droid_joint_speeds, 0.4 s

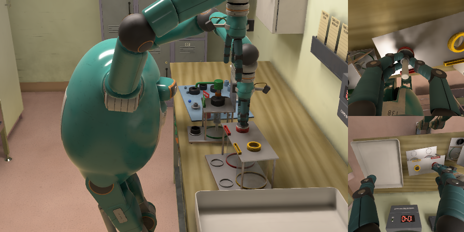R joints 4 139 33 86 139 -107 -67, 342 -352 450, 0 0 -100, 0 100 0, 126, tips 0 -75 146, 12 74 147, -12 74 147. L joints 126 15 -93 71 -61 77 -25, 420 -145 183, 0 -1 -100, -20 -98 1, 10, tips 0 15 145, 12 -13 146, -12 -13 146. Torso joints 471. Base. Camera 128 -1537 868, 3 90 -43, 100 -4 0

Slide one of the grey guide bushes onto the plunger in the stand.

[0.00, 0.00, 0.00, 0.00, 0.00, 0.00, 0.00, 0.00, 0.000, 0.000, 0.000, 0.000, 0.000, 0.000, 0.000, 0.000, 0.000, 0.00, 0.00, 0.00, 0.00, 0.00, 0.00, 0.00, 0.88, 0.000, 0.020, 0.005, 0.000, -0.016, 0.004, 0.000, -0.019, 0.005, 0.000, 0.000, 0.000, 0.000]
